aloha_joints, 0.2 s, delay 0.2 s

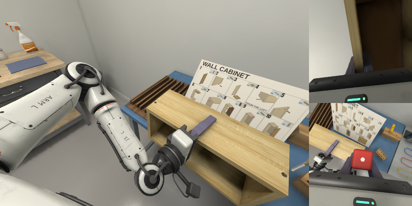R joints 142 55 -85 121 -63 106 -107, 344 -226 395, 42 -3 -91, -6 -100 0, 42. L joints 86 15 -126 129 -29 -90 26, 451 -64 182, 85 -52 0, 0 0 -100, 16. Torso joints 395. Base. Camera 149 27 502, 70 24 -68, 33 -94 0
[1.507, 0.270, -2.204, 2.244, -0.498, -1.562, 0.449, 0.12, 2.478, 0.964, -1.481, 2.116, -1.092, 1.850, -1.859, 0.33, 0.395, 0.000, 0.000, 0.000]

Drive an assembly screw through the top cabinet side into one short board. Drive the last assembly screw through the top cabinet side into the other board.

[1.509, 0.275, -2.206, 2.249, -0.505, -1.554, 0.450, 0.00, 2.472, 0.965, -1.482, 2.127, -1.092, 1.847, -1.852, 0.25, 0.396, 0.000, 0.000, 0.000]
